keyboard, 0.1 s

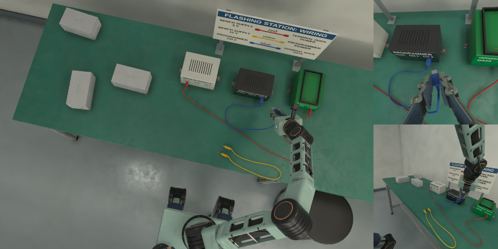R 395 1413 347, -7 84 53, 99 0 13, 16. Base. Camera 2317, 0 98 20, 100 0 0

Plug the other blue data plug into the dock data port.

> d9 f7 w5 e4 x16
